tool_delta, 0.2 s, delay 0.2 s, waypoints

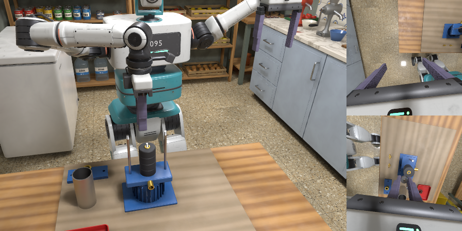R -84 452 724, 0 100 0, 23 0 -97, 24. L 348 285 980, 0 100 0, -93 0 -36, 128. Base. Camera 732, 1 50 86, 100 -2 0

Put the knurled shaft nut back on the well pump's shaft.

R512519523499500500476 L501501500
